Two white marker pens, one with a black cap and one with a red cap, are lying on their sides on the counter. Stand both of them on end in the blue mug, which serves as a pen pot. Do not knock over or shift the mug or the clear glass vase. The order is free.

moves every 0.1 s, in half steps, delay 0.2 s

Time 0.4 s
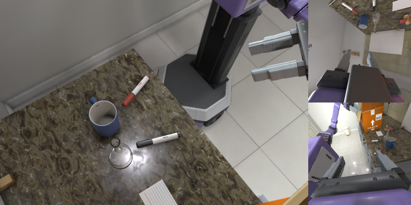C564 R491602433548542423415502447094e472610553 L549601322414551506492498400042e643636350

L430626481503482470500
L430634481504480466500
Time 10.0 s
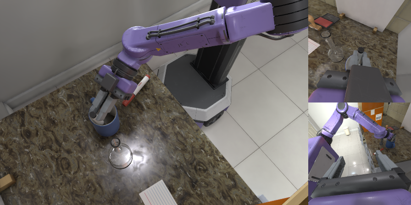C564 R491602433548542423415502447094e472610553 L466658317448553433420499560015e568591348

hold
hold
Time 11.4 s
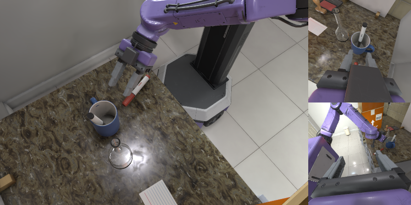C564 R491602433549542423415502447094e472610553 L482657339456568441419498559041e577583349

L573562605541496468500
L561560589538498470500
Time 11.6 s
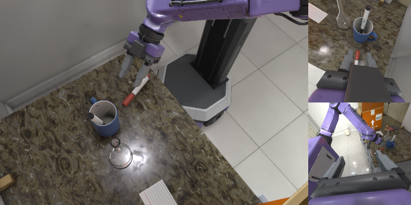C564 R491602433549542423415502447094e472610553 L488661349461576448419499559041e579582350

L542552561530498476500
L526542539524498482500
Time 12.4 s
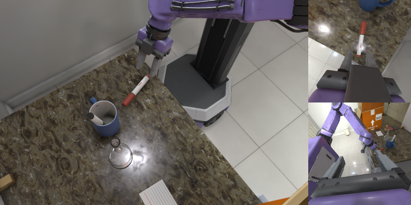C564 R491602433548542423415502447094e472610553 L498673364478592467418500557041e578585347

L499516498
L499534498502500499500e488520490
L497552495e481528488
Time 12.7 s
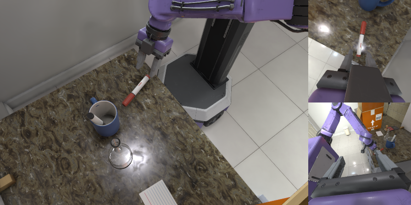C564 R491602433548542423415502447094e472610553 L498673364478592468418500557041e578585347

L495562494
L495558494
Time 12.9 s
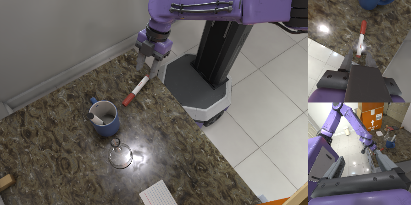C564 R491602433548542423415502447094e472610553 L498675363478592468418500557041e577586347

L495548496
L499530498
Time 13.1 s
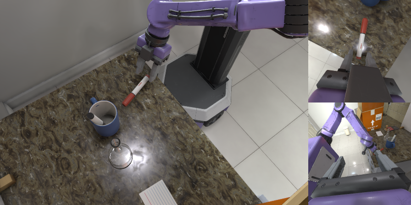C564 R491602433548542423415502447094e472610553 L498680363478592469418500557041e576589346

hold
hold
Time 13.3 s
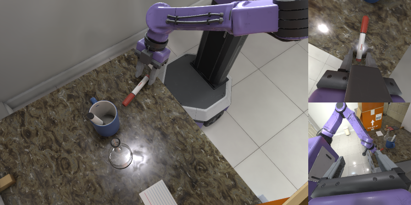C564 R491602433548542423415502447094e472610553 L497684362478592469418500557041e574591346

hold
L500500500
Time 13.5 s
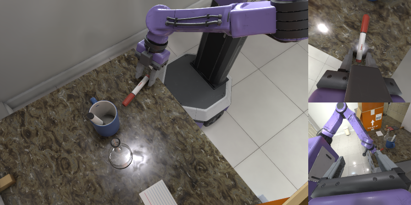C564 R491602433548542423415502447094e472610553 L497685362478592469418500557041e573592346

hold
L500500500500500500460
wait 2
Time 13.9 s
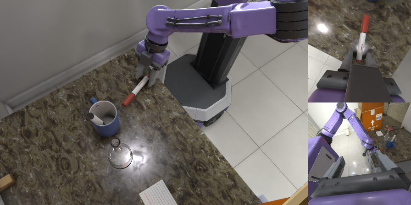C564 R491602433548542423415502447094e472610553 L497685362478592469418500557041e573592345

hold
L500498500
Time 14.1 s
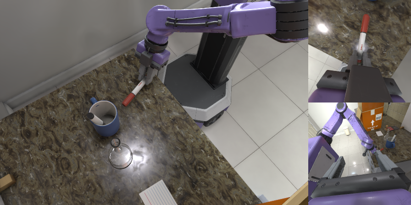C564 R491602433548542423415502447094e472610553 L497685362478592469418500557016e573592345

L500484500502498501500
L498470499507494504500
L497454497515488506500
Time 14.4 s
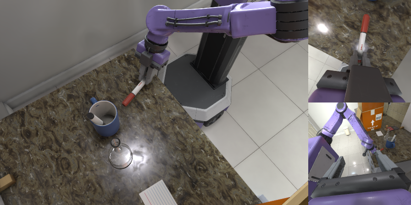C564 R491602433548542423415502447094e472610553 L497685362478592469418500557015e573592345

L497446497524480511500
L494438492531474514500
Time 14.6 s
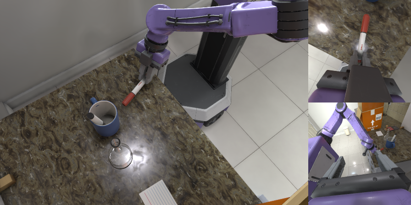C564 R491602433548542423415502447094e472610553 L497684362478593469418499557015e574591345

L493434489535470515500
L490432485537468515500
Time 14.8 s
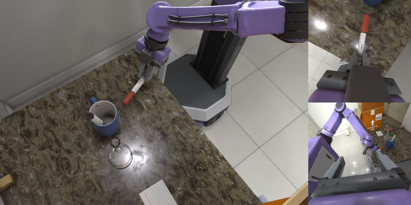C564 R491602433548542423415502447094e472610553 L497680362477594473415494553016e577591344

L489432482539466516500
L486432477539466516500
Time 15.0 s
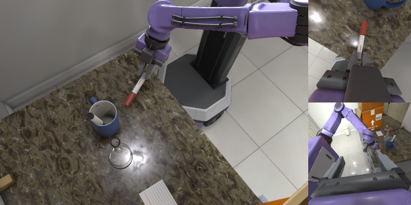C564 R491602433548542423415502447094e472610553 L496675362475595480412486545017e582592342

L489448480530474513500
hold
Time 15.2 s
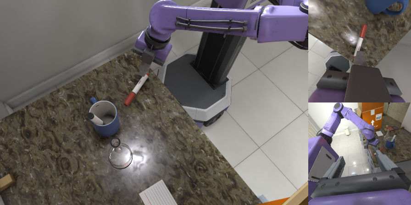C564 R491602433548542423415502447094e472610553 L496670360473595487409479535000e587593341

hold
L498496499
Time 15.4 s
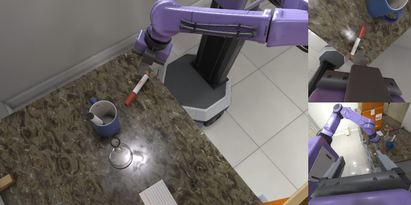C564 R491602433548542423415502447094e472610553 L495665359470595494407472525000e590594340

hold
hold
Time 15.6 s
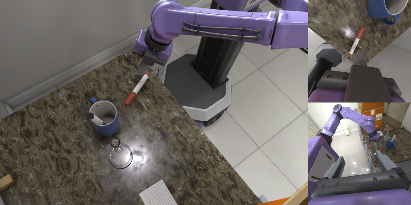C564 R491602433548542423415502447094e472610553 L494663358468595496407470522000e591595339

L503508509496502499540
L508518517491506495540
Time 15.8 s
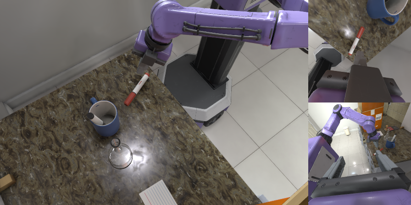C564 R491602433548542423415502447094e472610553 L494663358468595496407470522000e592595339

L510528528482512490528
L513532533472518488500
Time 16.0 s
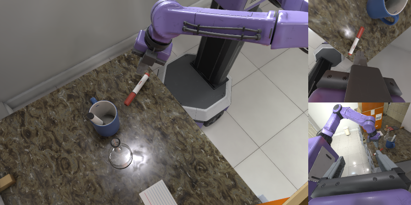C564 R491602433548542423415502447094e472610553 L494663358468595496407470522013e591595339

L513534533465522483500
L512532529461526482500
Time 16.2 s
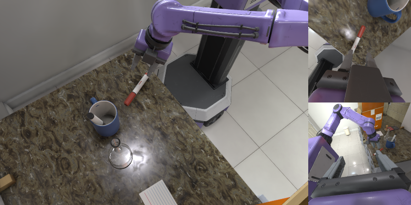C564 R491602433548542423415502447094e472610553 L495665360470595493407472525041e590594340

L511528520461526482500
L509524513463524483500
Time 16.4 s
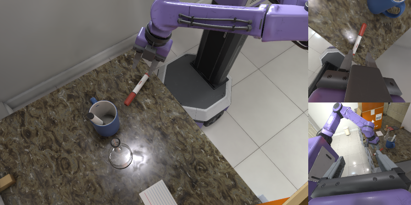C564 R491602433548542423415502447094e472610553 L496668362473595487408478532041e586592342

L507516506470520487500
L503510503478514489500
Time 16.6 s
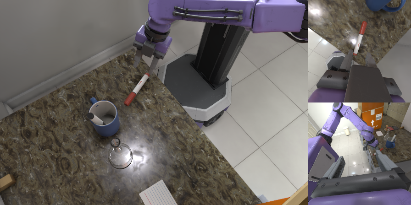C564 R491602433548542423415502447094e472610553 L497670364477595479410487541041e582589344

L502506501487508494500
L500504500493506496500
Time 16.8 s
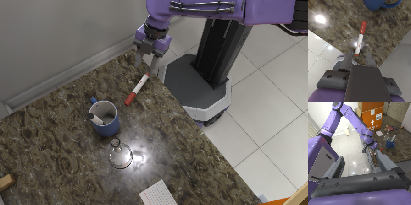C564 R491602433548542423415502447094e472610553 L497672365479593471412494547041e578587347

hold
L500500500498502499500
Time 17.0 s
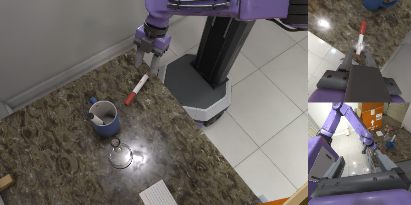C564 R491602433548542423415502447094e472610553 L497672365480592468413499550041e576585348

L502500501
hold
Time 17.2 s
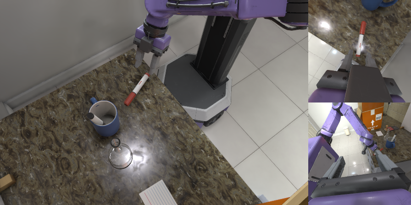C564 R491602433548542423415502447094e472610553 L497673365480592467414500551041e575585349

hold
hold
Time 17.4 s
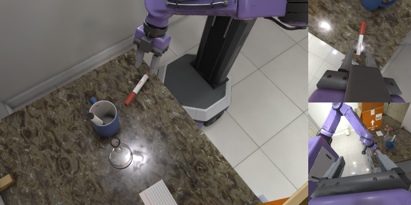C564 R491602433548542423415502447094e472610553 L497673365480592466414500551041e575585349

L499516496
L498534493
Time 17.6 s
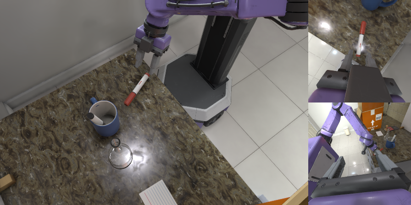C564 R491602433548542423415502447094e472610553 L498673365480592466414500551041e575585349

L495554490
L495564488
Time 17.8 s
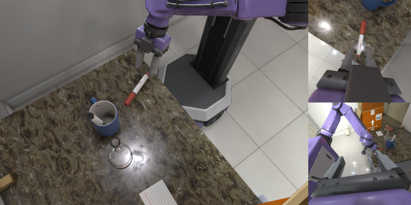C564 R491602433548542423415502447094e472610553 L498674365480592466414500551041e575585349

L495560490
L497548491
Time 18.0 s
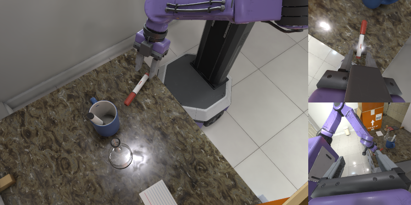C564 R491602433548542423415502447094e472610553 L497678364480592466414500551041e574587348

L497530495
L499516498
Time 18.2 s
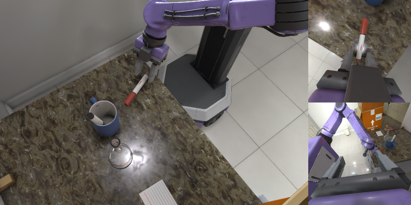C564 R491602433548542423415502447094e472610553 L497683363480592466414500551041e572589348

hold
hold
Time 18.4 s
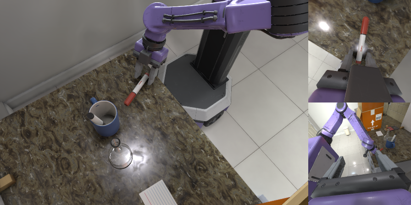C564 R491602433548542423415502447094e472610553 L497685363480592466414500551041e570590347

hold
L500500500500500500460
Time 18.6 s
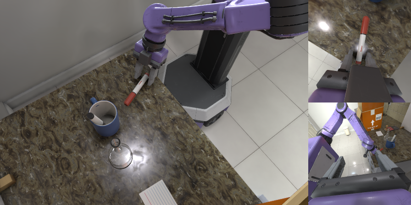C564 R491602433548542423415502447094e472610553 L496686363480592466414500551041e570591347

hold
hold
hold
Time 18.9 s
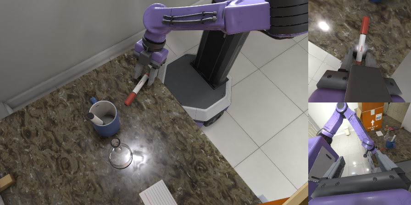C564 R491602433548542423415502447094e472610553 L496686363480592466414500551035e570591347

L500496500502498501500
L500484500504496501500
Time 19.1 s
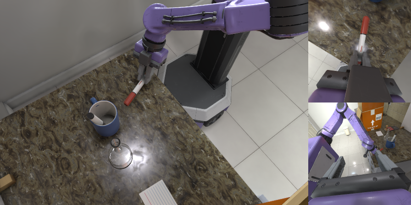C564 R491602433548542423415502447094e472610553 L496686363480592466414500551015e570591347

L500468500507492504500
L499452498516486509500
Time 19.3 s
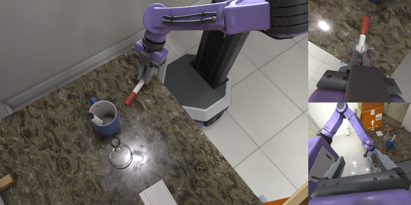C564 R491602433548542423415502447094e472610553 L496686363480592467414500550015e570591347

L497442495526478512500
L495434490533472514500
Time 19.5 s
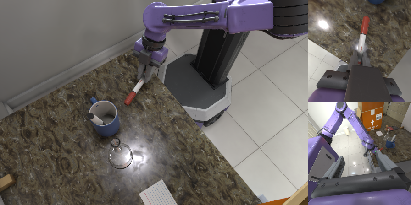C564 R491602433548542423415502447094e472610553 L496683363480593468413498549015e571590347

L491430487537470517500
L489428482539468518500
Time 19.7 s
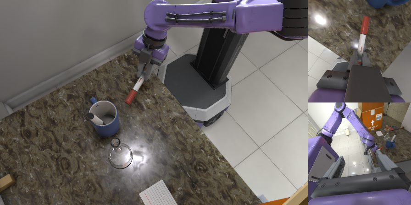C564 R491602433548542423415502447094e472610553 L496678363479594473410492543015e575590345

L488428478539468518500
L485426473540466518500
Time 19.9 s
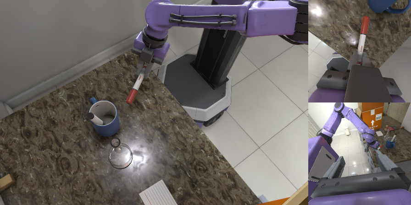C564 R491602433548542423415502447094e472610553 L496673362476595481407484534015e580591343

L484428468540466518500
L481430465540466520500
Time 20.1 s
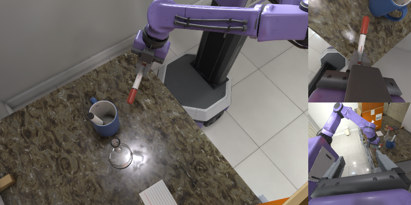C564 R491602433548542423415502447094e472610553 L495667360473596489406476524015e585592342

L480432463540466520500
L478434460538466520500
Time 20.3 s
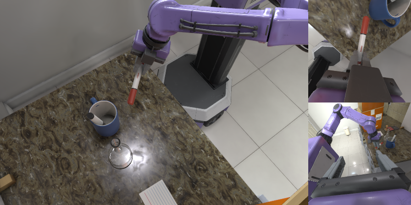C564 R491602433548542423415502447094e472610553 L493662358469595496405470512015e589594340

L477434460539466518500
L477438458539466518500
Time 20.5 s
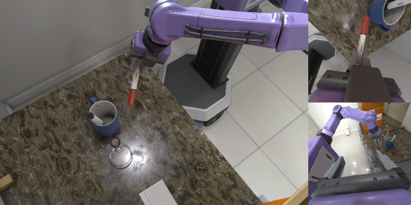C564 R491602433548542423415502447094e472610553 L492657355464593503407464500015e593596339

L476440455540468518500
L474442455540468520500
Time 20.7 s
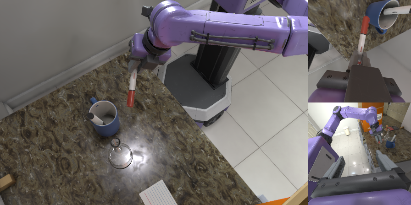C564 R491602433548542423415502447094e472610553 L490652352459591509409460488015e595597338

L472446454540466520500
L472448454540466520500
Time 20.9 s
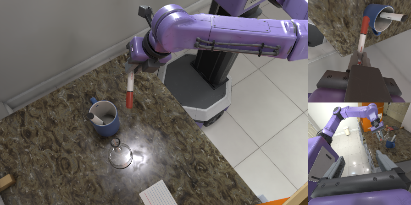C564 R491602433548542423415502447094e472610553 L488647348454587515413458475015e597599337

L472452454539466518500
L471456456539466518500
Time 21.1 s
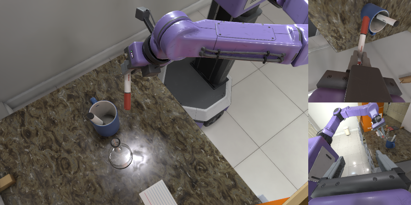C564 R491602433548542423415502447094e472610553 L486643345448583520418457463015e598601337

L471460458539466518500
L470466460540466520500
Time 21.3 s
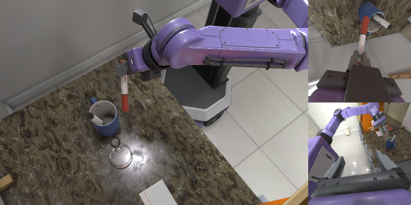C564 R491602433548542423415502447094e472610553 L484639341442578523423458451015e599602336

L470468462540466520500
L469474464540466520500
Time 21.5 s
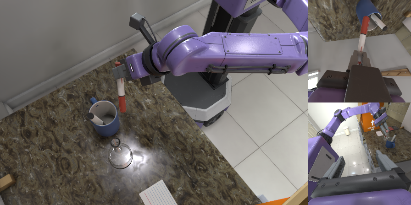C564 R491602433548542423415502447094e472610553 L481636338436573526430460441015e599604336

L468478466540466520500
L469486472540466520500
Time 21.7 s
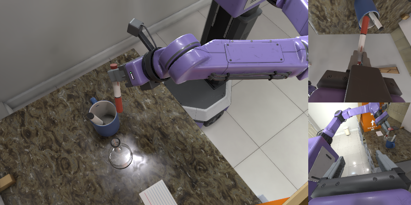C564 R491602433548542423415502447094e472610553 L479634335430566527438463430015e599605336

L469492476539466518500
L472496481539468518500
